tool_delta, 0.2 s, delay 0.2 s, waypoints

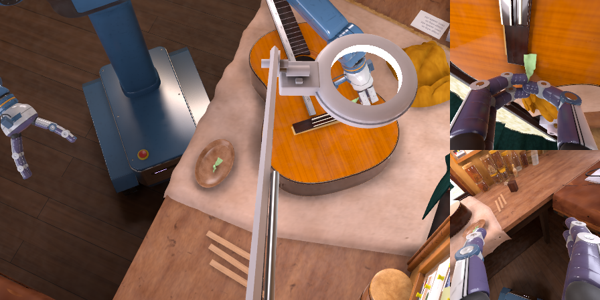R -554 1270 586, 57 49 -65, -81 24 -53, 126, tips 0 -75 146, 12 74 147, -12 74 147. L 270 1346 759, 31 94 -11, -29 20 94, 0, tips 0 5 130, 12 -3 131, -12 1 130. Camera 1468, -7 91 42, 100 8 0

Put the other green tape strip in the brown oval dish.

R500501501502500500500 L494497481500501500500t500487489i500515490m500510492
